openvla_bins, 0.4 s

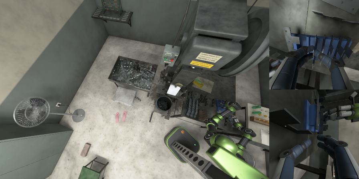R 1339 384 1253, -15 -77 62, -14 -61 -78, 16, tips 0 -17 145, 12 16 146, -12 16 147. L 1254 242 1284, 20 47 86, 21 -88 43, 0, tips 0 6 144, 12 -7 146, -12 -6 147. Base. Camera 2167, -9 -33 -94

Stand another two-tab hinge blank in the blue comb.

128 128 128 128 128 128 32 128 128 128 128 128 128 128 128 128 128 130 136 128 128 130 0 128 129 129 128 128 127 128 128 128 128 128 128
